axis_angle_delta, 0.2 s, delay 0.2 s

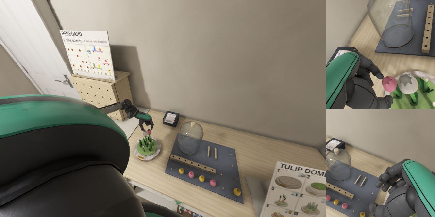R 420 -161 480, -18 38 -91, 91 42 -1, 30, tips 15 24 125, 21 69 126, 4 70 125, -12 70 122, -28 72 109. L 357 463 155, -12 -21 -97, -87 50 0, 21, tips 16 -22 125, 15 -72 126, 6 -43 73, -10 -41 64, -22 -40 57. Base. Head 42 38. Camera 66 58 717, 58 53 -62, 67 -74 0

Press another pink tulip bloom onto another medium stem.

right position: 0.0 0.0 0.0; gripper: 3.0; thumb: 0.0 0.0 0.0; index: 0.0 0.0 0.0; middle: 0.0 -0.1 0.0; little: 0.0 0.0 0.0
left position: 0.4 0.1 4.9; rotation: -0.75 0.40 0.52 4.3; gripper: 2.3; thumb: -0.1 0.2 0.0; index: 0.0 -0.1 0.0; middle: 0.0 0.0 0.1; ring: 0.0 0.1 0.2; little: 0.1 0.0 0.2
base: 0.0 0.0 0.0
